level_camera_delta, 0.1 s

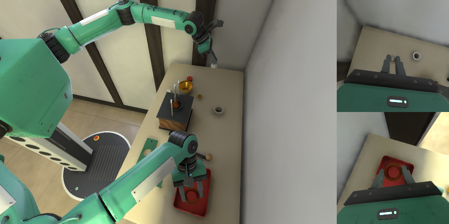R 43 603 87, 13 82 -56, -98 0 -22, 50. L 202 470 667, 55 82 -14, -23 -1 -97, 15. Base. Camera 1474, -5 80 60, 100 6 0

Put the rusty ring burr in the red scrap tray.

R499522501500500500490 L500500500500500500485 B500500500
